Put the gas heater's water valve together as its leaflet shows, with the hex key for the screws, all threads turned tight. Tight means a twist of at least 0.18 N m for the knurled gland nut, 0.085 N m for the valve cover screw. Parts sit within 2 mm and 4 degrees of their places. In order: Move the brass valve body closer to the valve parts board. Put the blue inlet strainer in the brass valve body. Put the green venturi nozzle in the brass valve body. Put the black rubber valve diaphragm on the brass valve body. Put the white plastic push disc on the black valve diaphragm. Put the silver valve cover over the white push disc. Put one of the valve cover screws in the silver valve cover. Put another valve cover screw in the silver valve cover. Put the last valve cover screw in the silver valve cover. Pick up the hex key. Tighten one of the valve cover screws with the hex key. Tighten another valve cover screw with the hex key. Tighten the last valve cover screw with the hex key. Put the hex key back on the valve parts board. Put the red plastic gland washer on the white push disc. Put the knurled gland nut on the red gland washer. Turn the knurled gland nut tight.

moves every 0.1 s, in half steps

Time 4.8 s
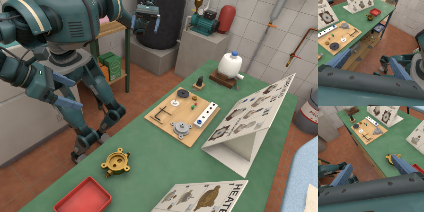C543 R447600363570564531544495410110e337572367 L491598493488559420402504519110e481627576

hold
R500496500 L500496500
R500482500e500482500 L500482500e500482500
R500466500e500464500 L500466500e498466500
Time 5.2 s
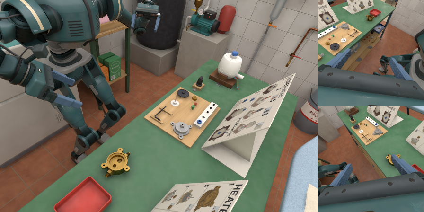C543 R447597363570564531544495410110e337571367 L491595493488559420402504519110e481626576

R500452500e500454500 L500452500e502452500
R500446500e502456500 L500446500e508446502
R500448500e502458498 L500448500e508448502
R500458500e500460500 L500458500e500458500
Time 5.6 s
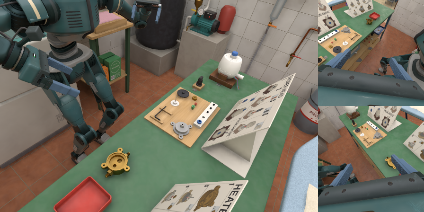C543 R447586363570564531544495410110e337562367 L491584493488559420402504519110e482615576

R500460500e500458500 L500460500e498460500
R500458500e500456500 L500458500e498458500
R500462500e500456500 L500462500e496462498
R500474500e498460500 L500474500e490474497
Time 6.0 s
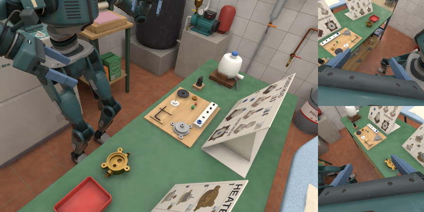C543 R447578363570564531544495410110e337553367 L491576493488559420402504519110e482607576

hold
hold
hold
hold
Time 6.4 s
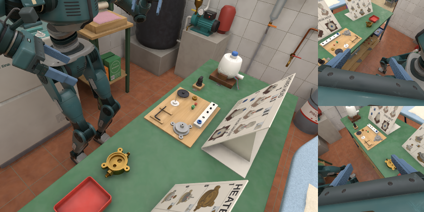C543 R447578363570564531544495410110e337550367 L491576493488559420402504519110e481605576

hold
hold
B502497500
B504493501
B507488501
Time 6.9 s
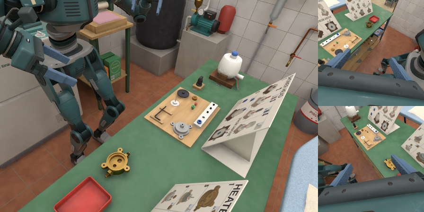C543 R447578361570564531544495411110e337550366 L491576491488559420402504518110e481605574

B509483502
B511479502
B513475503
B516472503
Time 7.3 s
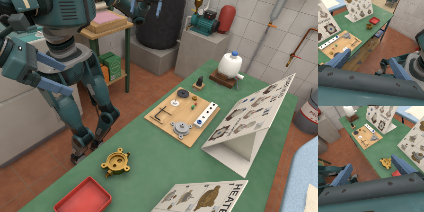C543 R447578351570564531545495411110e337550356 L490576481488559420402504518110e480605565

B518469503
B519466503
B519464504
B520463504
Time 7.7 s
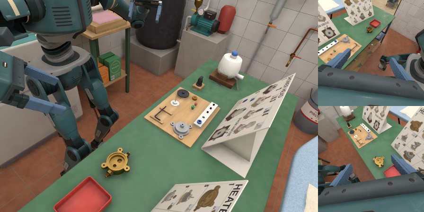C543 R448578334569564532546495411110e338550339 L490576465489559420402504517110e478605550

B521462504
B522461504
B522461504
B521462504
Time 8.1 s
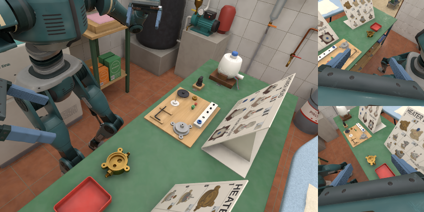C543 R450578316569564533547495412110e339550320 L490576447490559420401504516110e477605532

B520464504
B519466504
B517468504
B516471503
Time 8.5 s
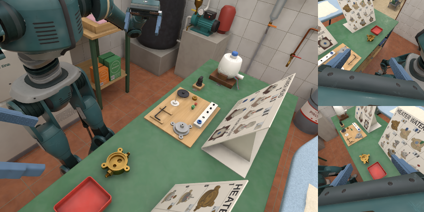C543 R451578300569564534548495412110e341550302 L489576432491559420401504514110e476605516

B514474503
B512478502
B510482502
B508487501
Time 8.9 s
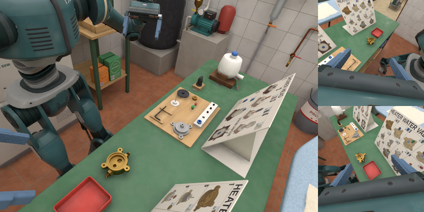C543 R452578290568564534549495413110e342550291 L489576423491559420401504514110e476605506

B505491501
hold
hold
hold
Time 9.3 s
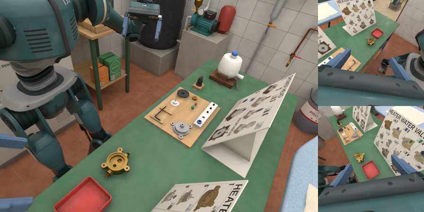C543 R452578289568564534549495413110e342550288 L489576421492559419401504514110e475605503

hold
hold
hold
hold
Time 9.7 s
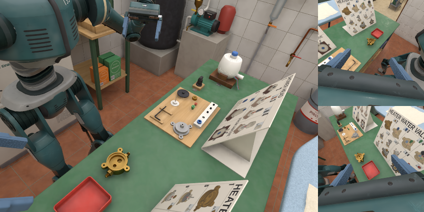C543 R452578289568564534549495413110e342550288 L489576421492559419401504514110e475605503

L497518478500504500500
L493536450502508500482
L490552428506518500500
L489562414506528500500
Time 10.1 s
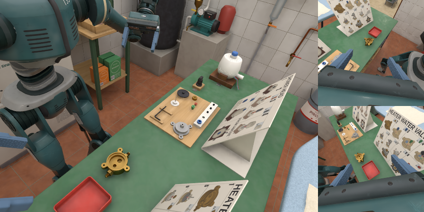C543 R452578289568564534549495413110e342550288 L488584410484561422403504523094e478605502

L487570407506534500500e547510447
L487572405506534500500e546526423
L487572403506534500500e539532410
L487572403504536500500e531534402
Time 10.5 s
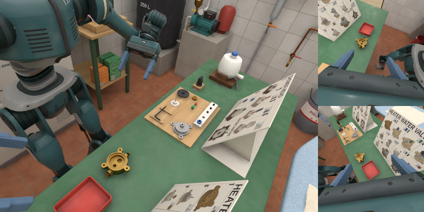C543 R452578289568564534549495413110e342550288 L485599390465563431412502547092e487609487

L485574403502536500500
L485574403502536502500
L485572403502536502500
L487572403500536502500
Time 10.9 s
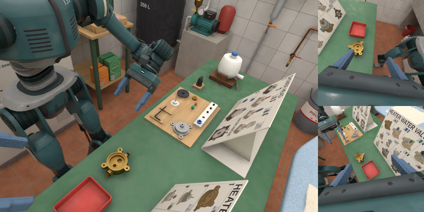C543 R452578289568564534549495413110e342550288 L481614370447563443427500569092e491614466

L487572403498536502500
L487572403498536504500
L487572405498534506500
L487570409496532506500e490488386
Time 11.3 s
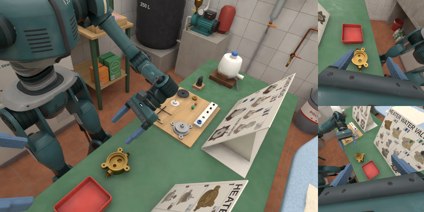C543 R452578289568564534549495413110e342550288 L479629350431560458447499585092e491614443

L488568425496528504500e484486401
L491566442496520502500
L496562468498510500500
L499554488500504500500
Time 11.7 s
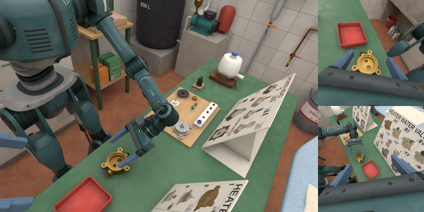C543 R452578289568564534549495413110e342550288 L477642339425557466458500591092e488612427

L500532498
L500512500
hold
hold
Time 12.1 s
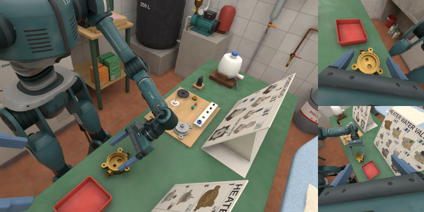C543 R452578289568564534549495413110e342550288 L477645339425557466459500591092e487612426

L500516500
L500532498498498500500
L498538498
L498530498
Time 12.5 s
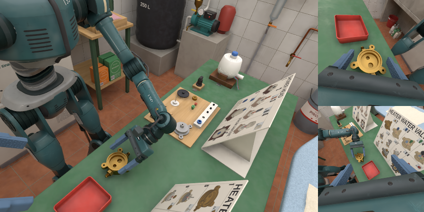C543 R452578289568564534549495413110e342550288 L477651339426557465458500591092e486613426

L500518500
L500506500500500500500
L500500500
hold
L500500500500500500468
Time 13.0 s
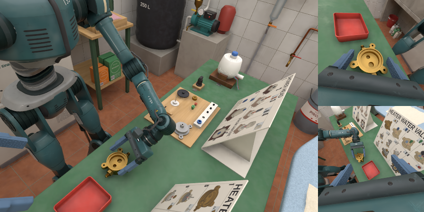C543 R452578289568564534549495413110e342550288 L476653339425557465458500591092e486613425

hold
hold
hold
hold
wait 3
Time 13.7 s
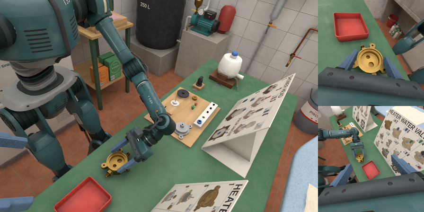C543 R452578289568564534549495413110e342550288 L476653339425557465458500591074e486613425

L500480500
L502458502
L512432505498496500500
L529424518498490502500
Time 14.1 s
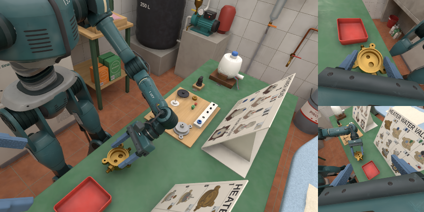C543 R452578289568564534549495413110e342550288 L478644340427558464456500590074e488613428

L554442537500486502500e520498541
L577470554500486502500
L588490563500484500500
L590496563498484500500
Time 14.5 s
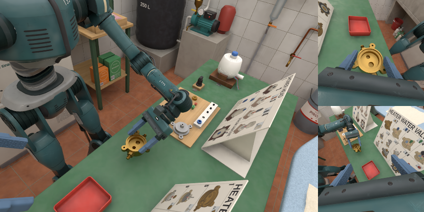C543 R452578289568564534549495413110e342550288 L495638351431558456446500584074e492612437

L586500561498486500500
L579508556500486502500
L560524543500486502500
L540542528500488500500
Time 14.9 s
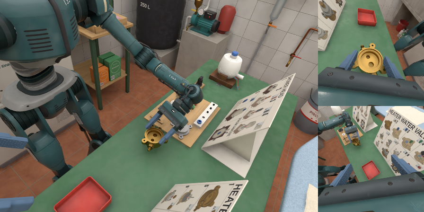C543 R452578289568564534549495413110e342550288 L509642361436557449438500578074e496610446

L519548515
L506542506500498500500
L500528500
L500516500
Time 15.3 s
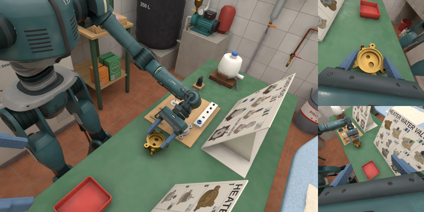C543 R452578289568564534549495413110e342550288 L511651363437557448436500577074e495611446

L500510500
L500510500
hold
L498502500500500500514
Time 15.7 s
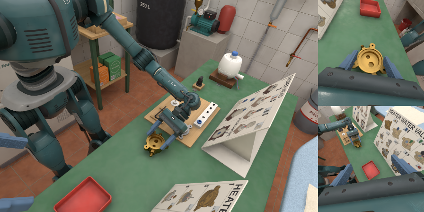C543 R452578289568564534549495413110e342550288 L511653362437557448436500577074e495611445

hold
hold
hold
hold
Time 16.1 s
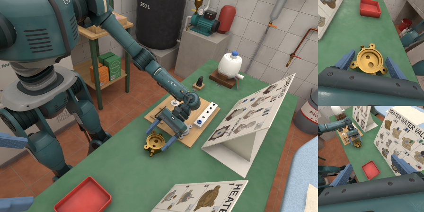C543 R452578289568564534549495413110e342550288 L511653362437557448436500577088e495611445

hold
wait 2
R515518515500498500500 L500482500
R532538530500494500460 L504460502500500498460
R547556547500486502460 L529448516509502485460
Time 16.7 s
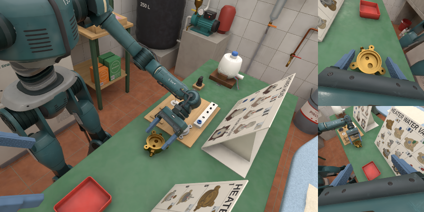C543 R455582292568564536550495414107e345552286 L511649363437558448436500577084e495611446

R555564553500480502460 L558450537519504473460e531466516
R559570559502476502460 L583466553526506462461
R561574561502476502460 L598488563530506456500
R564576563500476502460 L604496566531508452500
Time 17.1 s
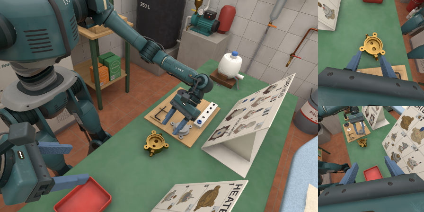C543 R468596304560565547564497423071e360564279 L527642372453580462440503580048e503602449

R564576563500476502460 L606498568533510452500
R562574563502476500462 L606498570533510454500
R562574563502476500500 L604500566534510456500
R564574563502476500500e593558511 L594506561532508460500
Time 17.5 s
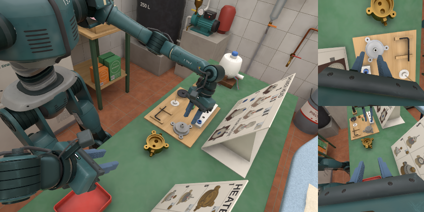C543 R481612317550565558577498436035e379579277 L549642386481597485447503585036e509591450

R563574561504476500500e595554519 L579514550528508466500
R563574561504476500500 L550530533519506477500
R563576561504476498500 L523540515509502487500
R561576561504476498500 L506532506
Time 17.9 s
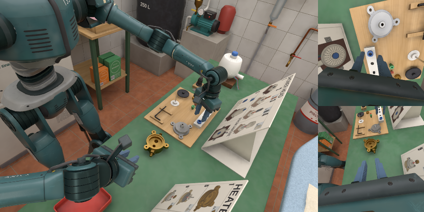C543 R495628330538563568587500451024e400590283 L561648394499600500451500587036e510589448

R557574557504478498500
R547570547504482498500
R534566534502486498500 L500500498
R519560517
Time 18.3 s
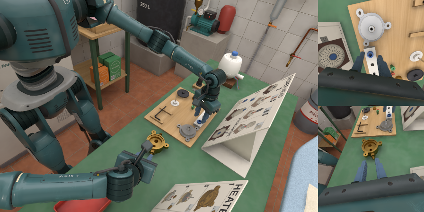C543 R505644340529560574593500464024e415599294 L561650394499600500450500587036e509589448

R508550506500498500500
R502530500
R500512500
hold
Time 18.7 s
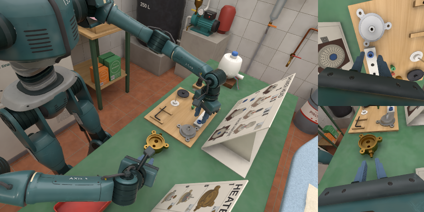C543 R506651341528560575594500465024e418602297 L561650394499600500450500587036e509589448

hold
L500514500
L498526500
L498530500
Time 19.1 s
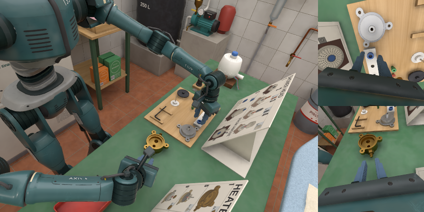C543 R506651341528560575594500465024e417602297 L561652394499600500450500587036e509590447

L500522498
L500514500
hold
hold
